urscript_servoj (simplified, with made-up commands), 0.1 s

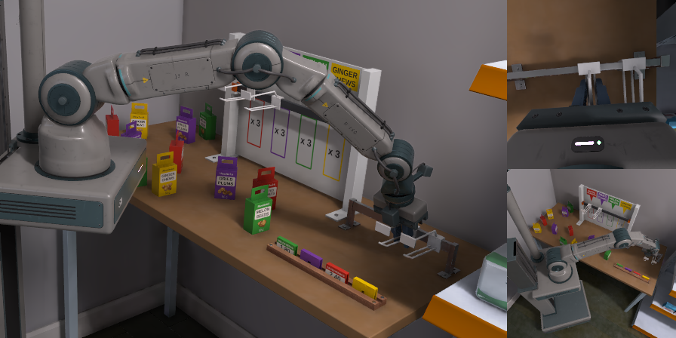R joints 3 69 6 60 17 38 -59, 784 61 46, 26 27 -93, 72 -70 0, 16. Torso joints 564. Base. Camera 458 -1290 707, -2 93 -36, 100 5 8
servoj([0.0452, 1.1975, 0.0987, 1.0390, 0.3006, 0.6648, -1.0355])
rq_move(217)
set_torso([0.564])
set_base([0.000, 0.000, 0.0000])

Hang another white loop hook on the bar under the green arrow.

servoj([0.0311, 1.1699, 0.0687, 1.0502, 0.3367, 0.6833, -1.0490])
rq_move(254)
